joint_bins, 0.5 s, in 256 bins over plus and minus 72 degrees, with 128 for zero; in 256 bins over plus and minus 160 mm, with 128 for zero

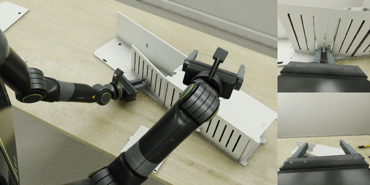R joints 42 -18 97 25 -73 153, 648 90 485, 62 72 -29, 76 -65 0, 110. L joints 12 16 44 -137 -17 -21, 596 446 35, 91 30 -28, 31 -95 -1, 16. Torso joints 842. Camera 242 -442 1096, 23 61 -76, 95 -30 5

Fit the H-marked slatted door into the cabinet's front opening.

128 128 128 128 128 128 255 124 120 138 180 115 77 0 128
